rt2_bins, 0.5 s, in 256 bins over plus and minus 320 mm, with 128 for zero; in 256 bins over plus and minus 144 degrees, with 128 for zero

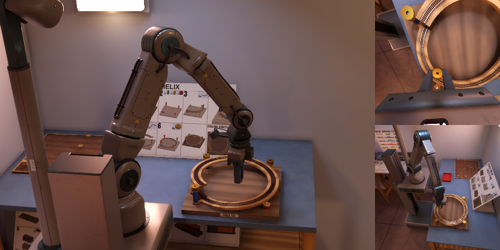R 350 -312 117, 0 1 -100, 99 -16 0, 23. Base. Camera -1141 -486 1039, 88 20 -44, 20 -98 -5

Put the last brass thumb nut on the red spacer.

0 119 95 115 128 128 143 255 128 128 128
